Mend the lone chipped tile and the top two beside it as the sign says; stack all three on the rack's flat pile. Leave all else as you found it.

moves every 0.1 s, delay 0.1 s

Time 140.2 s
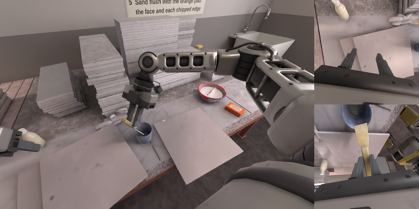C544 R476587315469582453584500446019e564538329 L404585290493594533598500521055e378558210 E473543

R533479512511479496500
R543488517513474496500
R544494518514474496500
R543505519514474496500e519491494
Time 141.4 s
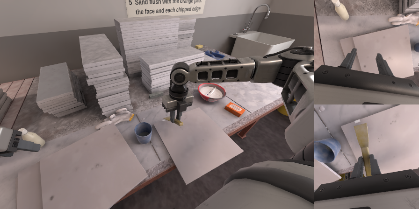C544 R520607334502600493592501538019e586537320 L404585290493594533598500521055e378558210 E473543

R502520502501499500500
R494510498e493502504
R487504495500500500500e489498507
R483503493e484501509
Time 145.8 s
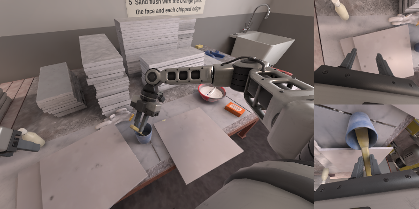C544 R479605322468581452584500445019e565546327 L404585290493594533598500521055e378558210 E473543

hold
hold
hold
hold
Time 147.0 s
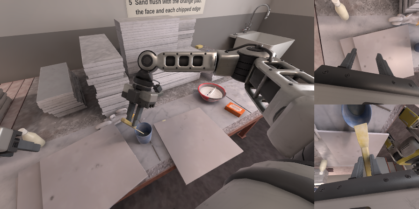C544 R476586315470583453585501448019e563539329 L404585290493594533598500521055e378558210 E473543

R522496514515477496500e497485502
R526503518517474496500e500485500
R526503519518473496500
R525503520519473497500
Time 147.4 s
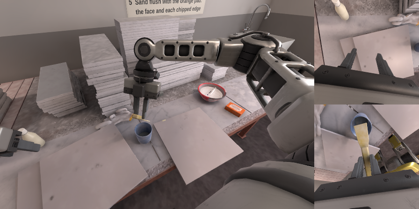C544 R483583320486592463597504474019e562532329 L404585290493594533598500521055e378558210 E473543

R524503521519473499500
R524503521519473501500
R523502520518473503500
R521501520518473505500
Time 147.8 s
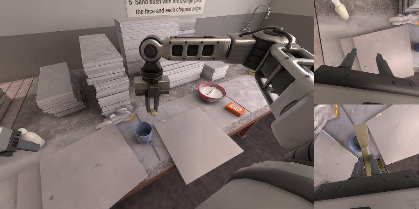C544 R495585330498600491598504521019e567529328 L404585290493594533598500521055e378558210 E473543

R520501520518472506500
R520501519518472507500
R518501518516475507500e535502482
R511500511510484504500
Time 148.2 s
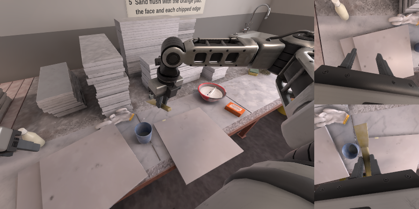C544 R504585338487598515581502559019e581530323 L404585290493594533598500521055e378558210 E473543

hold
hold
hold
hold
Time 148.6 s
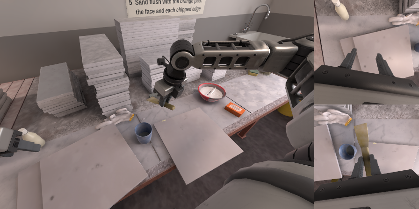C544 R506585340483597519575500567019e587530320 L404585290493594533598500521055e378558210 E473543

B496500506
R500500500 B488500516
B479499528
L500499498 B471499539
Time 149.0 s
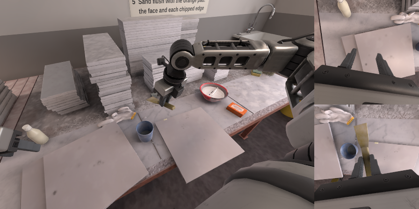C544 R506586340483597519575500566019e587530319 L404585290493594533598500521055e378558212 E473543

R500499499 B465499549
B458498558
R499499500 B453497566
R500500499501500501500 L500499498 B448496571
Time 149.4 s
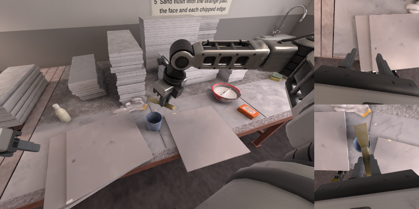C544 R506585340484597519575500566019e588530320 L404585290493594533598500521055e377558215 E473543

R500500499 B445496575
R500500500 B444496578
B444496580
B444496578
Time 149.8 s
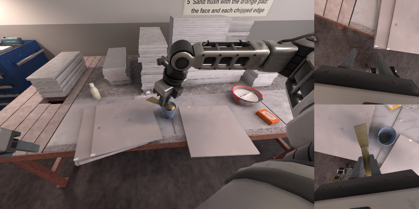C544 R505585340483596520575500566019e588531320 L404585289493594534598500521055e376557216 E473543

B446496575
B449496571
B453497565
B459498557
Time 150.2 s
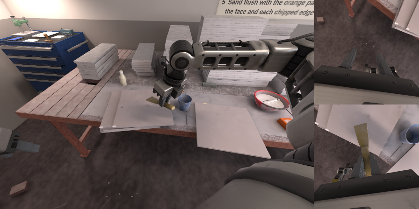C544 R505585340483596520575500566019e588531320 L404585289493594534598500521055e377557215 E473543

R501500500 B466499548
L500501502 B473499538
B481499527
L501500501 B489500515
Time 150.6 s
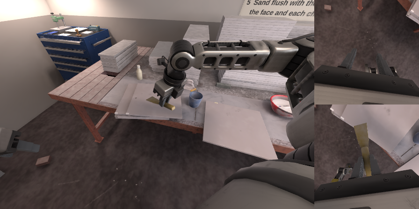C544 R506585340483596520575500566019e587531320 L404585290493594534598500521055e377558212 E473543

R501501501 L501500502
hold
hold
hold
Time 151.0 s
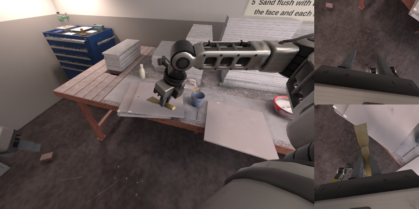C544 R506586340483596520575500566019e587531319 L404585290493594533598500521055e378558210 E473543

hold
R477507503496508498500
R454515507492516497500
R442519508491519496500
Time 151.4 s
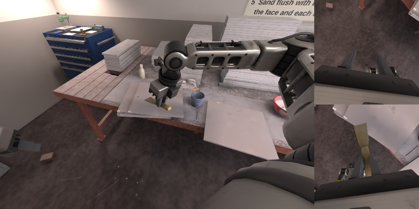C544 R499588341486597517580501560019e582531322 L404585290492594533598500521055e378558211 E473543

R443518507491519496500
R445517506491519496500
R444518507491519497500e431508504
R444518507491519497500
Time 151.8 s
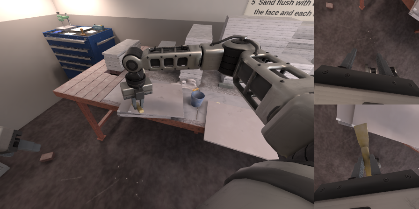C544 R478594344495600507592502539019e552534331 L404585290492594533598500521055e378558211 E473543

R447517507492519497500
R460520505494514497500
R475524503497509498500
R488522502499504500500
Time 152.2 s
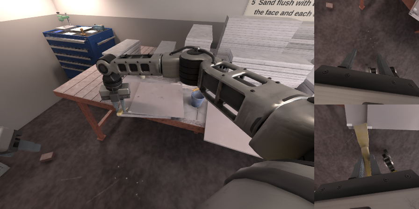C544 R456604346501600495599500512019e525539327 L404585290493594533598500521055e378558210 E473543

R496517502
R494509501
R488503501500500500500
R485502500
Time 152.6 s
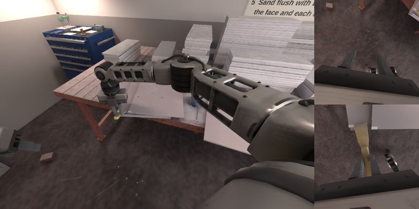C544 R452610347500600495600500510019e519543325 L404585290493594533598500521055e378558211 E473543

R486502500
R496502498
R508502497
R515502497
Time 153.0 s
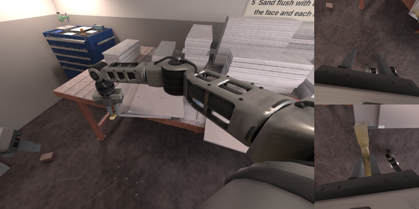C544 R448610347500600496599500510019e513544322 L404585290493594533598500521055e378558211 E473543

R516501497
R506502497
R494502499
R486502499
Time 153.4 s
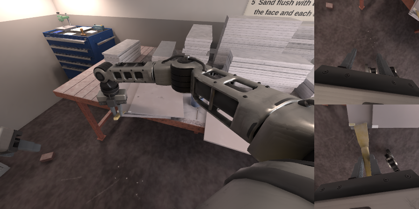C544 R452610346501600496600500510019e519544325 L404585290493594533598500521055e378558210 E473543

R485502499
R496502498e495498498
R508502497
R516502496
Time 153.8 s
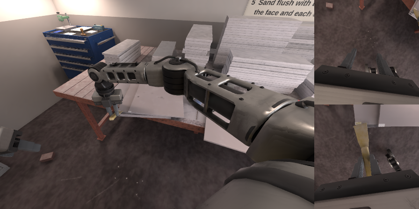C544 R448610346500600496599500510019e514543322 L404585290493594533598500521055e378558211 E473543

R517501496
R511494498
R505486499
R501481500
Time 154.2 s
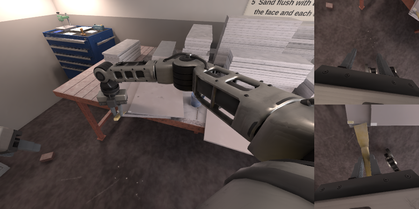C544 R453608345500600495599500510019e521543325 L404585290493594533598500521055e378558210 E473543

R501482500
R501488500
R500495500
hold
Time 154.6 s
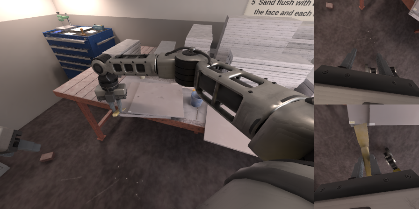C544 R453602344501600494600500510019e522539326 L404585290493594533598500521055e378558210 E473543

hold
R520489510497512501500
R540478519493525503500e544491513
R550473525491530504500e554489512
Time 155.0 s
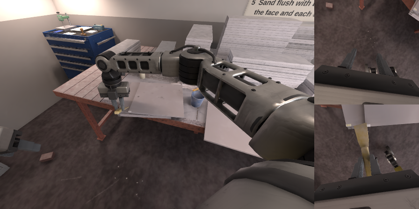C544 R459599347499600492600501498019e525539327 L404585290493594534598500521055e378558211 E473543

R548474524492529504500e549491508
R546474523492529503500e546491504
R547473524492529503500
R548476524492529503500
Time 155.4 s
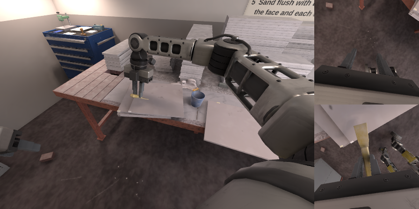C544 R479587358487598483589504455019e547534331 L404585290493594533598500521055e378558210 E473543

R547478524492529504500
R546484525493529505500
R546490526495529506500
R546497526496529507500
